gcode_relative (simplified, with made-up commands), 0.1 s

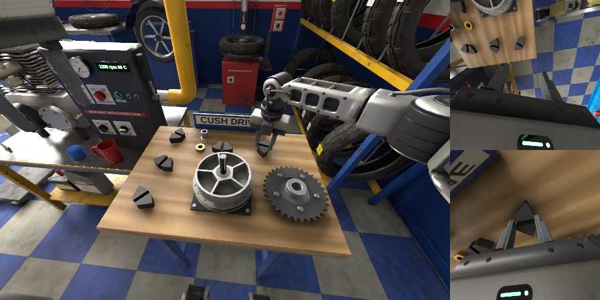R 551 -83 34, 0 0 -100, -28 -96 0, 38. L 290 263 312, 0 0 -100, -93 36 0, 60. Base. Head 6 45. Camera 121 9 427, 70 8 -71, 11 -99 0

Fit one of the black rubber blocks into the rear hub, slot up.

T1 G91 G1 X-9.1 Y4.4 Z11.9 A0.0 B0.0 C0.9 S28.0
